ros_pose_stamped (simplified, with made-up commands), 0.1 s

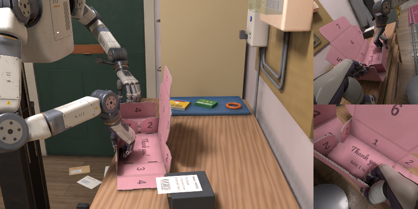R 311 -65 787, -37 13 -92, 91 24 -33, 0, tips 16 40 122, 20 52 122, 4 53 122, -12 52 119, -28 58 110. L 288 197 883, -4 -21 -98, -67 73 -12, 60, tips 15 -9 125, 21 -84 125, 4 -84 125, -13 -85 122, -27 -87 109. Base. Camera 564 -1086 1331, -10 94 -34, 99 10 -2
right_pose: {position: {x: 0.3110, y: -0.0649, z: 0.7873}, orientation: {x: -0.612, y: -0.766, z: 0.065, w: 0.187}}
right_gripper: {position: 0.0000}
right_thumb: {thumb_x: 0.0159, thumb_y: 0.0396, thumb_z: 0.1221}
right_index: {index_x: 0.0205, index_y: 0.0522, index_z: 0.1216}
right_middle: {middle_x: 0.0043, middle_y: 0.0532, middle_z: 0.1217}
right_ring: {ring_x: -0.0119, ring_y: 0.0517, ring_z: 0.1194}
right_little: {little_x: -0.0278, little_y: 0.0579, little_z: 0.1096}
left_pose: {position: {x: 0.2882, y: 0.1974, z: 0.8825}, orientation: {x: 0.355, y: -0.929, z: 0.088, w: 0.057}}
left_gripper: {position: 0.0603}
left_thumb: {thumb_x: 0.0149, thumb_y: -0.0091, thumb_z: 0.1247}
left_index: {index_x: 0.0214, index_y: -0.0843, index_z: 0.1251}
left_middle: {middle_x: 0.0039, middle_y: -0.0843, middle_z: 0.1252}
left_ring: {ring_x: -0.0128, ring_y: -0.0848, ring_z: 0.1216}
left_little: {little_x: -0.0271, little_y: -0.0867, little_z: 0.1092}
base: {forward: 0.0000, left: 0.0000, turn_left: 0.000}

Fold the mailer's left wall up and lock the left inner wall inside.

right_pose: {position: {x: 0.3093, y: -0.0662, z: 0.7782}, orientation: {x: -0.613, y: -0.762, z: 0.070, w: 0.195}}
right_thumb: {thumb_x: 0.0200, thumb_y: 0.0702, thumb_z: 0.1056}
right_index: {index_x: 0.0205, index_y: 0.0431, index_z: 0.1175}
right_middle: {middle_x: 0.0044, middle_y: 0.0505, middle_z: 0.1212}
right_ring: {ring_x: -0.0120, ring_y: 0.0523, ring_z: 0.1204}
right_little: {little_x: -0.0279, little_y: 0.0578, little_z: 0.1097}
left_pose: {position: {x: 0.2994, y: 0.1887, z: 0.8855}, orientation: {x: 0.271, y: -0.957, z: 0.090, w: 0.048}}
left_gripper: {position: 0.0614}
left_thumb: {thumb_x: 0.0150, thumb_y: -0.0097, thumb_z: 0.1247}
left_index: {index_x: 0.0216, index_y: -0.0868, index_z: 0.1250}
left_middle: {middle_x: 0.0039, middle_y: -0.0838, middle_z: 0.1253}
left_ring: {ring_x: -0.0127, ring_y: -0.0844, ring_z: 0.1216}
left_little: {little_x: -0.0272, little_y: -0.0861, little_z: 0.1092}
base: {forward: 0.0000, left: 0.0002, turn_left: 0.000}
